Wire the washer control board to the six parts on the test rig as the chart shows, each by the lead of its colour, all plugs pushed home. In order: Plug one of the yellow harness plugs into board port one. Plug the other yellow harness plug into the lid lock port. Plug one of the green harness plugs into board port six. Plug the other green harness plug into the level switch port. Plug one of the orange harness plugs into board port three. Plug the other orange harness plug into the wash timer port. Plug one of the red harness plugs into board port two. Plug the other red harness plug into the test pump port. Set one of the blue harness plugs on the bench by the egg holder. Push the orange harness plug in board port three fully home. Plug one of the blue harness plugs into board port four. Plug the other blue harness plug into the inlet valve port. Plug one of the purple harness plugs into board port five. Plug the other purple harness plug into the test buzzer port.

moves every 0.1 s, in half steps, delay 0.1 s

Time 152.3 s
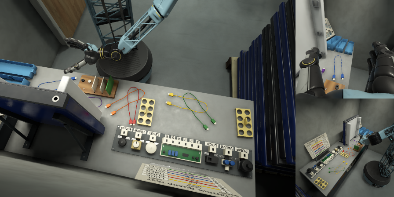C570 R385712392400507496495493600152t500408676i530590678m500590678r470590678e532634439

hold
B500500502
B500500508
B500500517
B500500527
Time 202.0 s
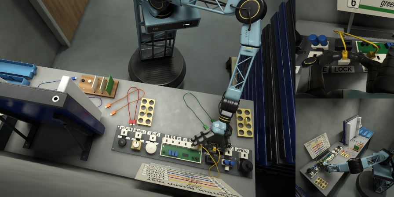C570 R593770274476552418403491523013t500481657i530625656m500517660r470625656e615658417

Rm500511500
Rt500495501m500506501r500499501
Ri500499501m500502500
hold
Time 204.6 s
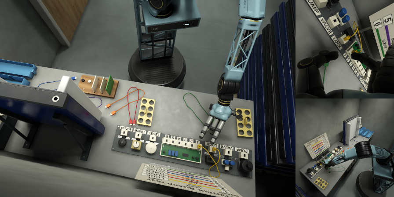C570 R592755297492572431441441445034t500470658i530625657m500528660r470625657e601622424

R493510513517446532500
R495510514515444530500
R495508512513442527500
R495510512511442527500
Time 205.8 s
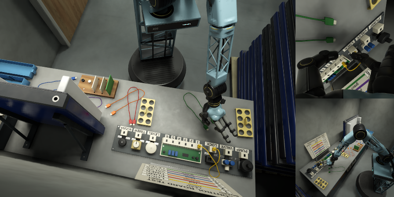C570 R590762305515585450561452437034t500470658i530625657m500528660r470625657e560608402

R499512510496438518500
R497512510494438516500
R497510508492438515500
R497510508492438515500
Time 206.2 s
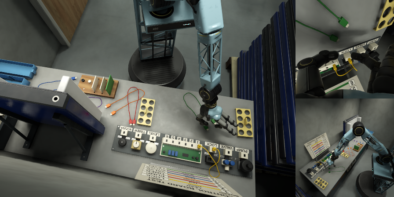C570 R590764307524587456590463477034t500470658i530625657m500528660r470625657e546609396

R497510506490438515500
R495510506489438513500
R497512506487438511500
R497514506487440511500
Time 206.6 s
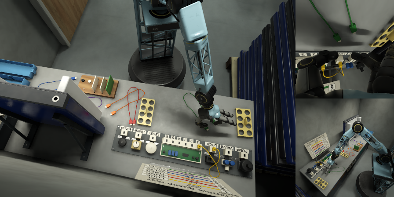C570 R589766309532587462594474520034t500470658i530625657m500528660r470625657e530612389

R497516506487442511500
R497524506487450507500
R496532504489460505500
R498536504492474503500
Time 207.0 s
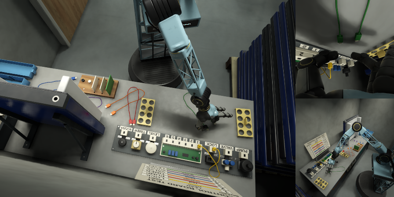C570 R589770310539586468581485556034t500470658i530625657m500528660r470625657e512620383

R500536502496484502500
R500530502498492500500
R498522500
hold
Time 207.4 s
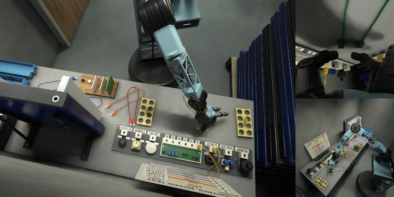C570 R589777310541586469575488565034t500470658i530625657m500528660r470625657e507627378

R502504502
hold
hold
hold
R494502501500506500500
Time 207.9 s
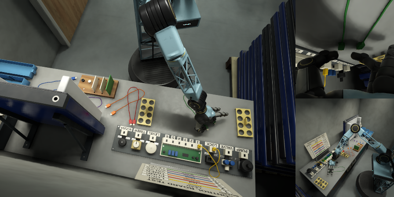C570 R589778310541586469575487565034t500470658i530625657m500528660r470625657e509627378

R490504501500512500500
R488510503500516500500
R486512501500518502500
R486512501500514502500
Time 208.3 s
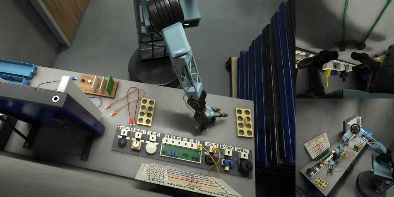C570 R587779310539586467579487560034t500470658i530625657m500528660r470625657e517624380

R494510501
hold
hold
hold
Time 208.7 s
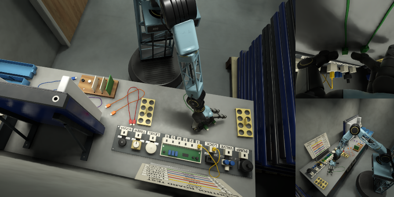C570 R585781310537586464583487555034t500470658i530625657m500528660r470625657e526622381

hold
hold
R500504500
R500508500
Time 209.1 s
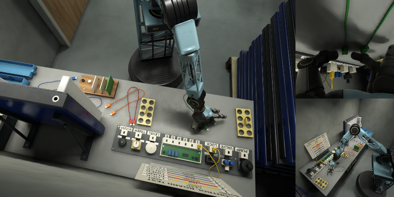C570 R585781310536586464583488555034t500470658i530625657m500528660r470625657e526622382

R500512500
R500512500
R500512500
R500512500
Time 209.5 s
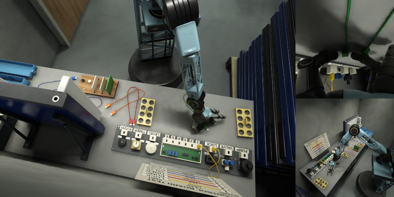C570 R585783310536586464583488555034t500470658i530625657m500528660r470625657e528623381

R500512500
R500500500
R500498502
hold
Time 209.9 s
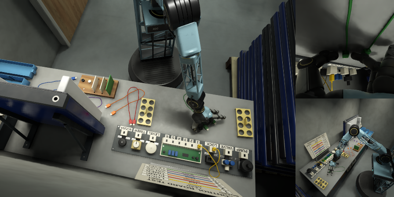C570 R585784310536586464583488555034t500470657i530625657m500528660r470625657e529624381

hold
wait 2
Rt500503500m500498500
Rt500506500m500495500
R500502500
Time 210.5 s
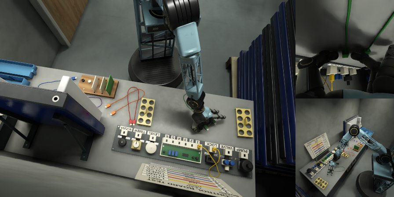C570 R585784310536586464583488555032t500471658i530625657m500527660r470625657e529624381

Rm500495500
Rt500503500m500495500
Rm500495500
Rt500503500m500495500
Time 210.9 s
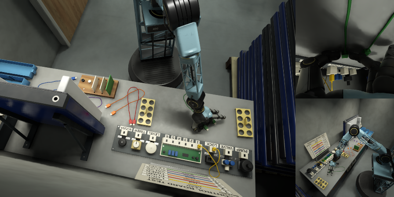C570 R585784310536586464583488555022t500476658i530625657m500521660r470625657e529624381

Rt500503500m500495500
Rt500501500m500499500
Rt500505497i500498501m500490495r500497503
Rt500512493i500495504m500479487r500493506
Rt500513492i500493506m500477486r500493506
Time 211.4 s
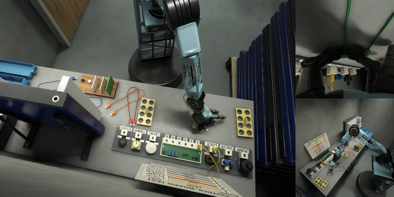C570 R585784310536586464583488555015t500478658i530623659m500516660r470624658e529624381

Rt500510494i500492506m500484491r500492506
Rt500507496i500492506m500489494r500492506
Ri500492506r500492506
R500502500i500492505r500492505
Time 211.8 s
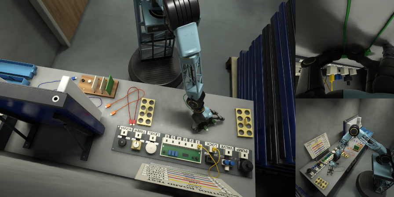C570 R585784310536586464583488555014t500479657i530614666m500516659r470614666e529624381

Ri500492505m500487493r500492505
Rt500510494i500492505m500484491r500492505
R498504500t500512493i500492505m500482489r500492505
Rt500513492i500492505m500479487r500492504
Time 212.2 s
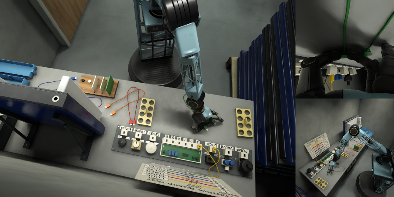C570 R586784310537586465583487555014t500479657i530611668m500516659r470604672e528624380

Rt500515491m500476485r500495502
Rt500517490i500492505m500474483r500497501
Rr500497501
Rt500519489i500492505m500472482
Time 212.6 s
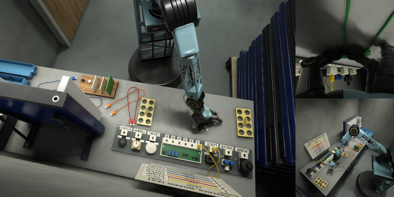C570 R585784310537586465583487555013t500479657i530610668m500515659r470597675e527624380

hold
hold
Ri500514490r500514493
Ri500516487r500518490
Ri500516487r500517489
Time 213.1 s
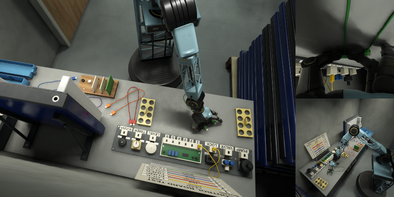C570 R585784310537586465583487555013t500479657i530615665m500516659r470603673e526624380

Ri500511490r500516488
Ri500503497r500514489
Ri500499501r500509493
Rr500506495
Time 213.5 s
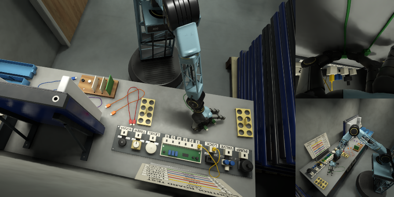C570 R585784310536586464583488555013t500479657i530627654m500516659r470622659e529624381

hold
hold
R500496500
R498486498500502500500
R492470495502506500500
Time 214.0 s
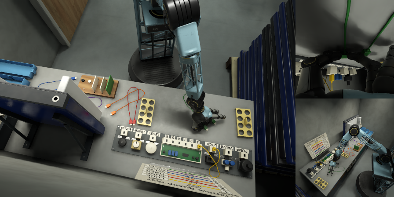C570 R585783310536586464583488555013t500479657i530626656m500516659r470626655e529624381

R482456494504514500500
R467442491508524503500
R455438488514534505500
R441436482518546506500
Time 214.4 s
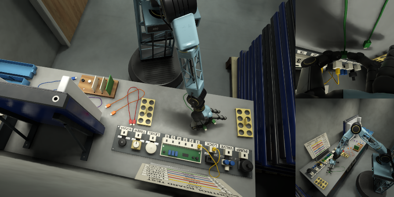C570 R582776309532587463588487547013t500479657i530626656m500516659r470626655e525618384

R430440481522554504500
R429444483524558500500
R427448485526560499500
R431454487529560495500
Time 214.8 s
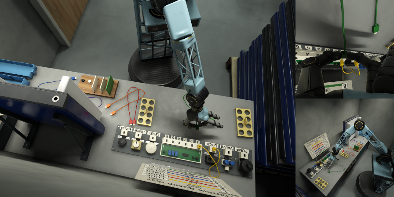C570 R567763306517593468599484506013t500479657i530626656m500516659r470626655e517610390

R439456490529558491500
R441462490529558487500
R445466491530556483500
R451472489530554479500
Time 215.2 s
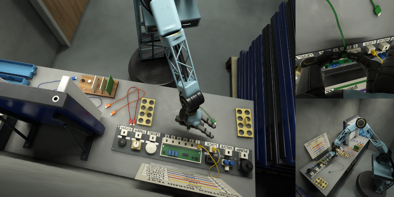C570 R554754304513597480591480463013t500479657i530626656m500516659r470626655e507608392

R451476487531554475500
R455482486531552471500
R459488484531550469500
R462494480530548465500
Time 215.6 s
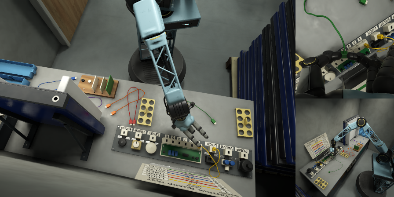C570 R545750303526596494567478429013t500479657i530626656m500516659r470626655e494612391

R464498478528548463500
R462504474528548461500
R463508472526546458500
R461514468525544454500
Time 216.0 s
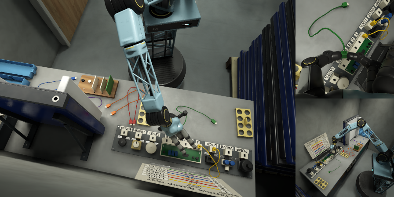C570 R539749298548588499533481408013t500479657i530626656m500516659r470626655e478621389

R459516466523542452500
R457522464519542450500
R460526462517540451500
R461534468514536457500
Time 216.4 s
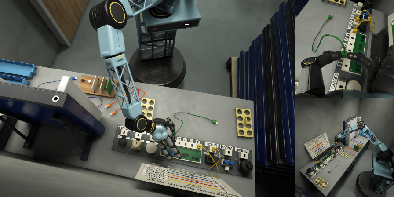C570 R532752291572569494500490400013t500479657i530626656m500516659r470626655e459638388

R469540473510530463500
R478542480505522472500
R483540486504514480500
R493532491501508490500
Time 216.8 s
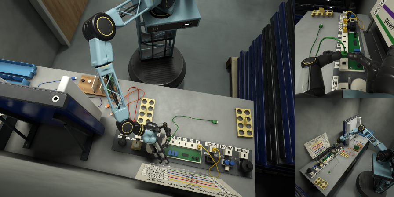C570 R526759286584552483481499402013t500479657i530626656m500516659r470626655e444656389

R498524498
R502512500
hold
hold
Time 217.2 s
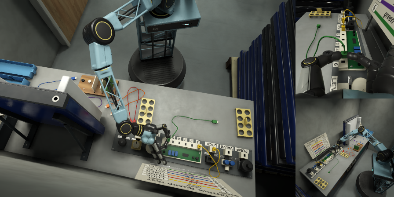C570 R525763285585549482479500402013t500479657i530626656m500516659r470626655e442663389

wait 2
R498504502
R494508501498502500500
R492510503498504498500
R492510503498504498500
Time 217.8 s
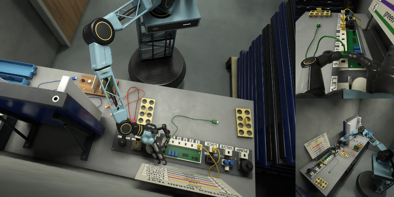C570 R525764285585550481478499402013t500479657i530626656m500516659r470626655e441663389

R494510503496502498500
R496510502496502500500
R496510504498502500500
R496510502
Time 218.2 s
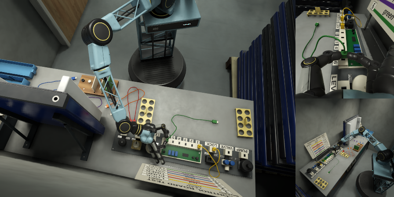C570 R524766286585548478476498403013t500479657i530626656m500516659r470626655e439666391

R498512502
R500514500
R500512500
R500510500
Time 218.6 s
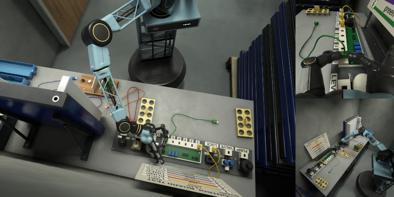C570 R523768286585548478476497403013t500479657i530626656m500516659r470626655e438667391

R500500500
hold
hold
hold
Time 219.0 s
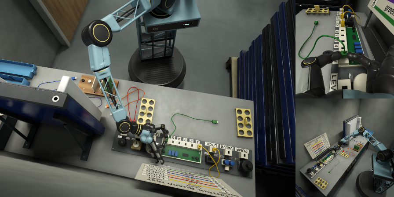C570 R523768286585548478476498403013t500479657i530626656m500516659r470626655e438667391

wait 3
R500506500
R500510500
R500514500
R500514500
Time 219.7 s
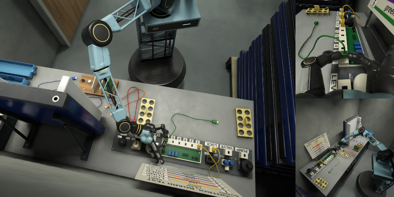C570 R523769286585548478476497403013t500479657i530626656m500516659r470626655e438668390

hold
R500500500
hold
hold
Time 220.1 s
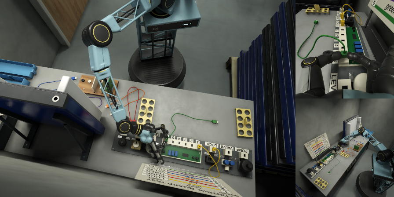C570 R523769286585548478476497403013t500479657i530626656m500516659r470626655e438668390

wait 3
R500502498
R500506498
R502512498
R502516498
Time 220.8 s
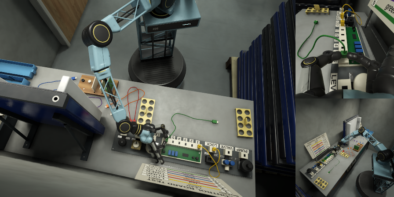C570 R523769286585548478476498403013t500479657i530626656m500516659r470626655e438668390

R502520498
R502524498
R504526498
R504522498r500499501
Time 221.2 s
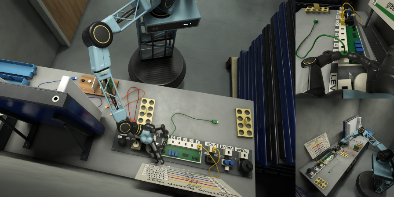C570 R523771286585548478476497403013t500479657i530626656m500516659r470627654e438669390

R504522498500502498500r500498502
Rr500497503
Rr500496504
hold
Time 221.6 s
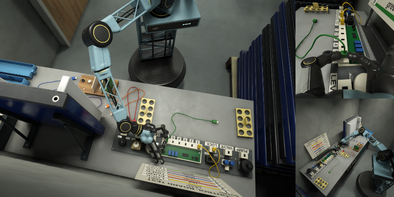C570 R523771286584549477476496403013t500479657i530626656m500515659r470627655e438669390

R502518498r500495504
R502508498
R500496498
R500494498r500504497
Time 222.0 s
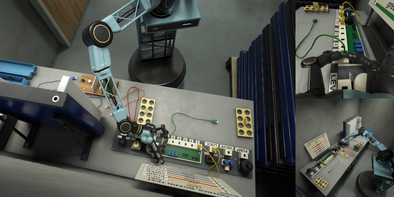C570 R523771286584549477476496403013t500479657i530626656m500515659r470623658e438669390

R500496498500500496500r500504497
Rr500504497
Rr500502498
Rr500500499
Rr500503497
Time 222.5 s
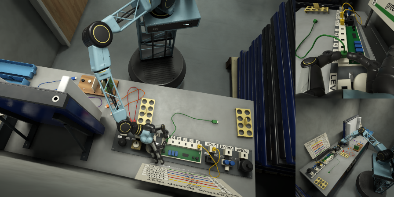C570 R523771286585548477476497403013t500479658i530626656m500515659r470629653e438669390

Rt500518489m500474482r500502498
Rt500509495m500486492r500501499
Rt500499500m500499500r500499501
Rm500501500
Rr500499501
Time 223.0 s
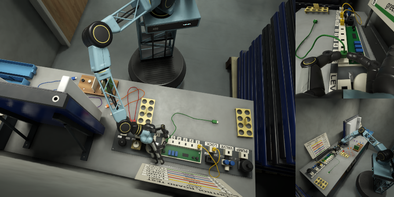C570 R523770286585548477476497403014t500478658i530626656m500515660r470629652e438669390

Rt500500499r500499501
Rt500499499m500501499r500499501
Rt500495499m500506499r500499501
Rt500492500m500511500r500498502
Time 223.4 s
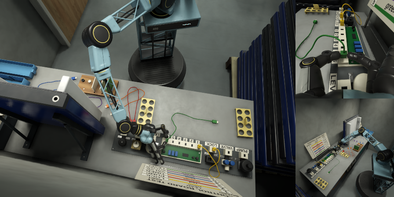C570 R523770286585548477476497403018t500476658i530626656m500517660r470628653e438669390

Rt500492500i500499501r500497503
Rt500497500r500497503
Rm500502500
Rr500497502
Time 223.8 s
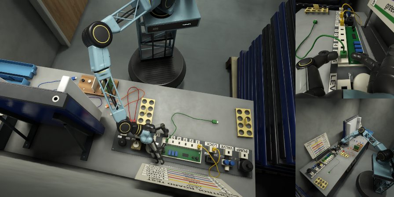C570 R523770286585548477476497403035t500469657i530625656m500527660r470626655e438669390

hold
Rr500499501
Rr500499501
Rr500500501
hold
R500498502r500500499
R496496504r500498502
